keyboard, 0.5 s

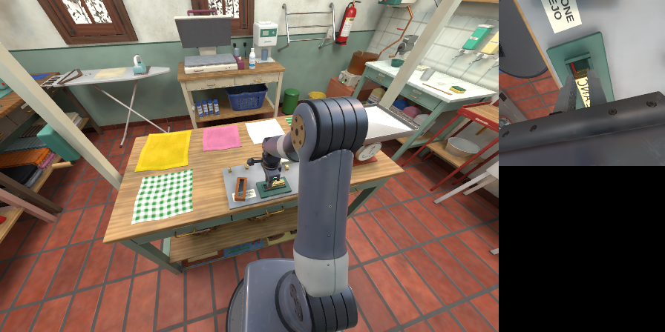R 90 629 465, 1 100 0, -25 0 97, 19. Base. Camera 699, 0 74 67, 100 0 0

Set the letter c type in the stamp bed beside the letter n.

> d1 f4 x8
